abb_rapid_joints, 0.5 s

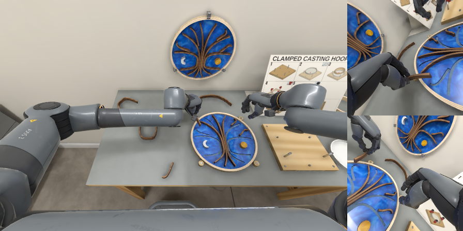R joints 69 109 -101 133 45 -25 53, 484 -331 132, 0 0 -100, 96 26 0, 16, tips 16 30 124, 25 63 125, 6 63 124, -13 40 67. L joints 60 35 -81 105 30 -50 56, 531 -103 75, 6 -6 -100, -73 67 -8, 0, tips 16 -40 123, 24 -55 125, 6 -55 124, -14 -43 56. Torso joints 745. Base. Camera 124 -1 611, 59 -1 -81, -2 -100 0
T_ROB_R: MoveAbsJ [68.6,109.0,-100.7,133.2,45.4,-24.5,53.0], vmax, fine, tool0;
T_ROB_R: g_MoveTo 16.3;
T_ROB_R: Set_thumb [16.3,30.3,123.6];
T_ROB_R: Set_index [25.0,63.0,124.8];
T_ROB_R: Set_middle [5.6,63.2,124.1];
T_ROB_R: Set_ring [-13.1,40.5,66.6];
T_ROB_L: MoveAbsJ [59.7,34.9,-80.9,104.7,30.0,-50.1,55.9], vmax, fine, tool0;
T_ROB_L: g_MoveTo 0.0;
T_ROB_L: Set_thumb [16.0,-40.0,123.0];
T_ROB_L: Set_index [24.2,-54.7,124.6];
T_ROB_L: Set_middle [5.6,-55.4,123.9];
T_ROB_L: Set_ring [-13.6,-43.1,56.0];
Set_torso [745.3];
Set_base [0.0,0.0,0.0];

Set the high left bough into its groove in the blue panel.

T_ROB_R: MoveAbsJ [68.7,109.1,-100.6,133.4,45.8,-24.7,52.8], vmax, fine, tool0;
T_ROB_R: g_MoveTo 16.0;
T_ROB_R: Set_thumb [16.3,30.0,124.0];
T_ROB_R: Set_index [25.0,63.4,124.1];
T_ROB_R: Set_middle [5.6,63.0,124.1];
T_ROB_R: Set_ring [-13.2,40.5,66.7];
T_ROB_L: MoveAbsJ [62.1,19.2,-82.3,90.5,27.8,-51.1,59.6], vmax, fine, tool0;
T_ROB_L: Set_thumb [20.9,-66.7,110.9];
T_ROB_L: Set_index [23.2,-38.6,117.6];
T_ROB_L: Set_middle [5.6,-44.1,118.3];
T_ROB_L: Set_ring [-13.5,-43.1,55.9];
Set_torso [744.1];
